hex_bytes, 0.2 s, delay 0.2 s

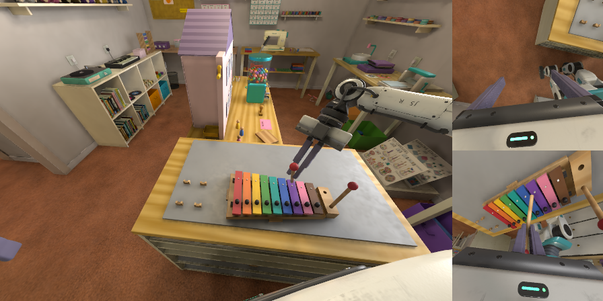R 210 377 289, -44 81 -39, 67 1 -74, 10. L -416 281 45, 0 100 0, 97 0 24, 128. Base. Head -14 44. Camera 540, 0 70 72, 100 0 0

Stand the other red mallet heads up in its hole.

90892C6B88CC6618ACFFF800800800800800800000800800800800800
